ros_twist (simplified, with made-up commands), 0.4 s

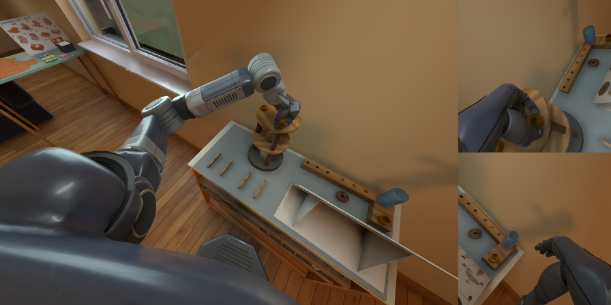R 392 -572 300, 0 0 -100, 100 0 0, 96, tips 15 -12 123, 21 106 124, 4 106 125, -13 107 122, -28 104 102. L 546 7 322, 0 0 -100, -74 67 0, 11, tips 12 -28 125, 18 -63 126, 7 -44 69, -10 -42 62, -21 -41 56. Base. Head 23 55. Camera 100 26 723, 53 23 -82, 39 -92 0

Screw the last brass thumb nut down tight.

right_twist: {linear: {x: 0.000, y: 0.000, z: 0.000}, angular: {x: 0.00, y: 0.00, z: 0.00}}
right_gripper: {position: 0.096}
right_thumb: {thumb_x: 0.000, thumb_y: 0.000, thumb_z: 0.000}
right_index: {index_x: 0.000, index_y: 0.000, index_z: 0.000}
right_middle: {middle_x: 0.000, middle_y: 0.000, middle_z: 0.000}
right_ring: {ring_x: 0.000, ring_y: 0.000, ring_z: 0.000}
right_little: {little_x: 0.000, little_y: 0.000, little_z: 0.000}
left_twist: {linear: {x: 0.000, y: 0.000, z: 0.000}, angular: {x: 0.00, y: 0.00, z: 0.00}}
left_gripper: {position: 0.008}
left_thumb: {thumb_x: -0.007, thumb_y: 0.027, thumb_z: 0.005}
left_index: {index_x: 0.003, index_y: -0.028, index_z: 0.008}
left_middle: {middle_x: 0.000, middle_y: 0.000, middle_z: 0.000}
left_ring: {ring_x: 0.000, ring_y: 0.000, ring_z: 0.000}
left_little: {little_x: 0.000, little_y: 0.000, little_z: 0.000}
cmd_vel: {linear: {x: 0.000, y: 0.000}, angular: {z: 0.000}}
head: {pan: 0.00, tilt: 0.00}
